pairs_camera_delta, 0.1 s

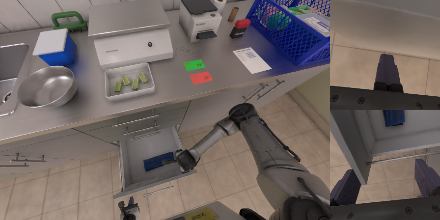R 98 311 684, 0 44 90, -26 -87 42, 94. L -212 579 718, -16 -19 97, 97 -23 11, 0. Base. Head -15 64. Camera 1265, 0 -44 -90

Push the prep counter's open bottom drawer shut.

R: position x=+0 y=+0 z=+0 rotation rx=+0.0 ry=+0.0 rz=-0.1 | L: position x=-5 y=-15 z=+8 rotation rx=+0.6 ry=-0.2 rz=+0.1 grip=+1
